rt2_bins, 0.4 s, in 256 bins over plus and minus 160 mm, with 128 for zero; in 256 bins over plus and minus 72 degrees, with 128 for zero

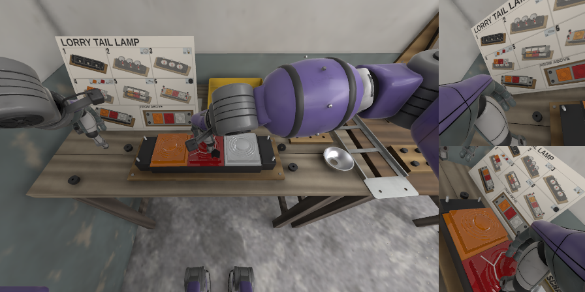R 428 42 69, 0 0 -100, 85 52 0, 33, tips 15 21 124, 24 68 125, 6 69 125, -10 41 58. L 417 310 118, 0 0 -100, -84 -55 0, 52, tips 15 -13 124, 23 -80 125, 6 -81 125, -10 -40 66. Base. Head 0 54. Camera 154 0 436, 58 0 -81, 0 -100 0

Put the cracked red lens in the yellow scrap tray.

0 128 128 138 128 128 128 207 128 128 128 128 128 128 128 128 128 128 129 127 128 128 128 128 128 128 116 128 128 128 128 128 128 128 128 128 128 128 128 128 128 128 128 128
